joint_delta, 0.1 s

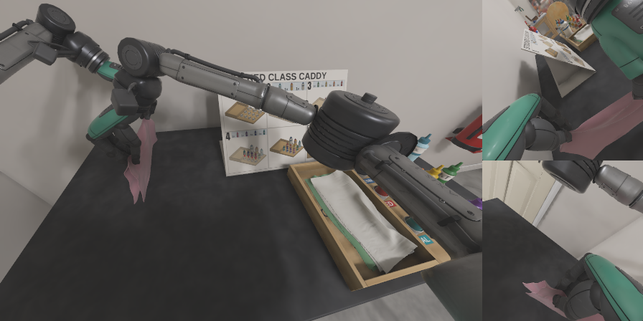R joints 102 2 -78 73 101 -68 -25, 484 196 136, 0 0 -100, -7 100 0, 0, tips 15 35 124, 20 49 125, 4 47 125, -13 47 122, -28 49 110. L joints 105 27 -71 38 112 -93 -71, 660 199 158, 0 -2 -100, -6 100 -2, 0, tips 15 -39 126, 23 -52 126, 4 -51 126, -12 -47 122, -28 -49 109. Torso joints 173. Base. Head -9 31. Camera 186 -10 399, 71 -13 -69, -15 -99 4

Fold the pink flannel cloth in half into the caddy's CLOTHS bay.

R499500500500500501499500t501518494i499491497m500496498r500500500l500500500 L500497499496499500498500t502476491i498512496m501507496r500499500l500501500 B477463497
